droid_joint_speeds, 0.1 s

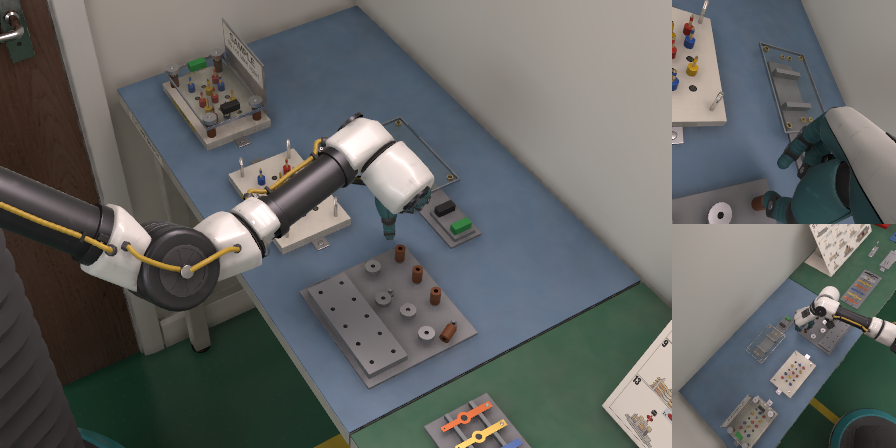R joints 27 38 64 56 -67 -42, 523 -486 82, 0 0 -100, 92 38 0, 13, tips 15 27 124, 15 67 125, 6 43 74, -10 40 66, -21 39 59. Torso joints 447. Base. Camera -352 -929 1145, 58 36 -74, 52 -85 -1

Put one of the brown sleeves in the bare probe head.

[0.20, -0.07, -0.48, 0.02, 0.07, -0.38, 0.87, 0.000, 0.000, 0.000, 0.000, 0.000, 0.000, 0.000, 0.000, 0.000, 0.000, 0.000, 0.000, 0.000, 0.000, 0.000, 0.000, 0.000, 0.000, 0.00]
